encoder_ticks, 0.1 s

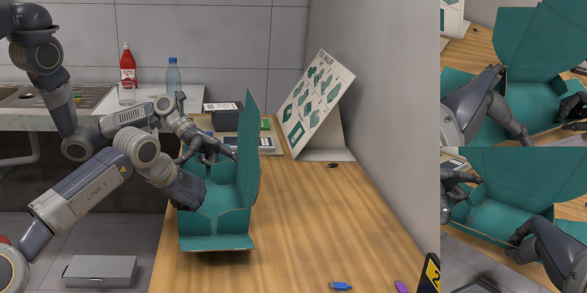R joints 42 43 -73 104 43 -75 50, 470 -39 836, -19 43 -88, 98 11 -16, 0, tips 17 32 124, 21 44 123, 6 45 122, -10 43 56, -22 41 51. L joints 52 21 -51 97 57 -64 32, 522 106 852, 3 -84 -54, -98 -12 13, 96, tips 20 38 105, 21 -134 104, 4 -132 107, -10 -38 59, -20 -34 58. Torso joints 509. Base. Camera 550 -839 1335, 0 92 -40, 100 0 1
2526,2541,1215,3231,2540,1196,2617,0,17,32,124,21,44,123,6,45,122,-10,43,56,-22,41,51,2644,2290,1462,3154,2693,1319,2412,96,20,38,105,21,-134,104,4,-132,107,-10,-38,59,-20,-34,58,509,0,0,2048

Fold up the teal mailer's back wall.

2526,2535,1210,3223,2534,1199,2615,0,17,44,121,21,42,122,6,43,122,-10,43,55,-21,41,52,2642,2287,1460,3149,2691,1322,2406,96,15,37,106,20,-131,106,4,-130,108,-10,-38,58,-19,-35,56,508,0,0,2048
